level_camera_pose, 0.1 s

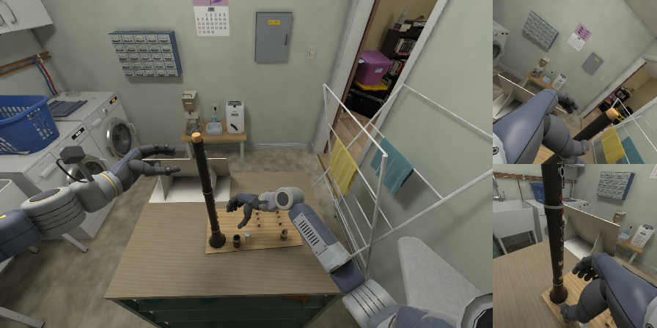R -40 619 398, -47 85 -23, -52 -5 85, 60, tips 15 9 124, 21 85 125, 4 84 125, -13 85 121, -28 87 109. L -193 332 385, 88 26 39, 40 0 -92, 60, tips 15 -9 124, 24 -84 125, 7 -84 125, -10 -40 66, -21 -39 59. Base. Head -5 42. Camera 835, 0 67 74, 100 0 0
R490655349453585477448495585060t500500500i500500500m500500500r500500500l500500500 L452583346588526539540500408060t500500500i500500500m500500500r500500500l500500500 B500500500 E500500

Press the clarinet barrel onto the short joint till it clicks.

R490665349465591479444498583060r500501501l500499500 L454577347588526540542500409059t501499500
